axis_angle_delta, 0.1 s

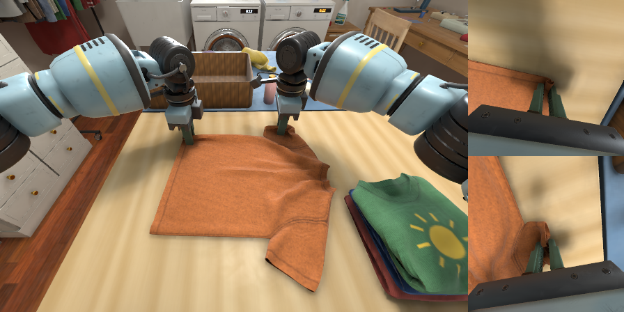R 663 -130 814, 1 -1 -100, 100 -5 1, 13. L 618 129 814, 0 0 -100, 100 -6 0, 11. Base. Camera 231 1 1173, 67 1 -74, 2 -100 0

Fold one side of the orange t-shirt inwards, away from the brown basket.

right position: -0.2 0.0 -0.3; rotation: -0.02 1.00 0.00 0.5; gripper: 0.9
left position: -0.2 0.1 -0.3; rotation: -0.57 0.67 0.48 0.1; gripper: 0.9
